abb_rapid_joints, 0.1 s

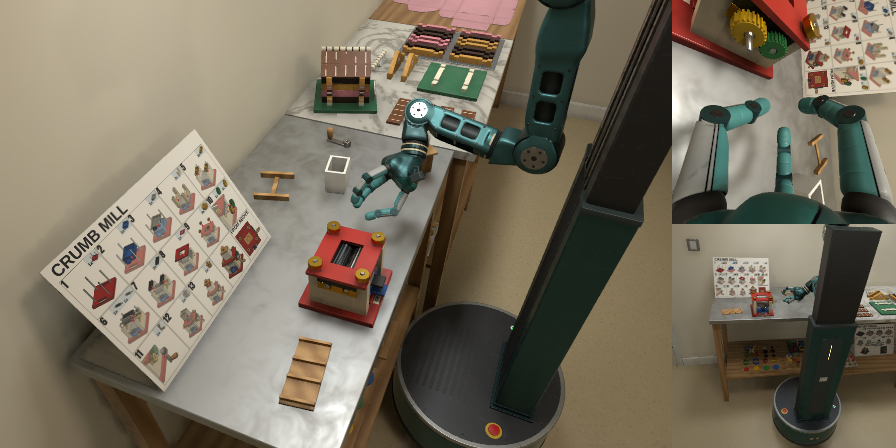R joints 6 -13 110 52 -107 -5, 364 165 953, 53 70 -47, 84 -36 41, 39, tips 0 -28 152, 25 14 152, -24 14 152. Torso joints 798. Base. Camera 89 965 1700, 28 -67 -69, -92 -39 0
MoveAbsJ [5.7,-13.0,110.4,51.5,-106.7,-4.8], vmax, fine, tool0;
g_MoveTo 39.4;
Set_thumb [0.0,-27.6,152.1];
Set_index [24.6,14.2,151.8];
Set_middle [-24.2,14.0,152.1];
Set_torso [798.3];
Set_base [0.0,0.0,0.0];

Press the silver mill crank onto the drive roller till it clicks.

MoveAbsJ [7.9,-9.6,112.9,50.2,-108.5,5.9], vmax, fine, tool0;
g_MoveTo 36.5;
Set_thumb [0.0,-27.1,152.2];
Set_index [23.6,13.2,151.8];
Set_middle [-22.2,13.0,152.1];
